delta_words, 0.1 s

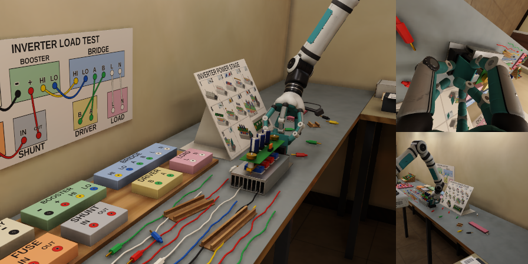R 283 439 1377, -28 79 -54, -82 -49 -30, 38, tips 0 -35 147, 37 -12 147, -6 -8 130, -21 31 147, -33 -10 146. Base. Camera 523, 1 30 95, 100 -5 0

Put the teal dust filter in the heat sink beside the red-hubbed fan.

R right 1 down 2 near 1 tipaway 2 ccw 1 tipright 1 close 15i494504498m500500500r505496498l500500500 B500500500
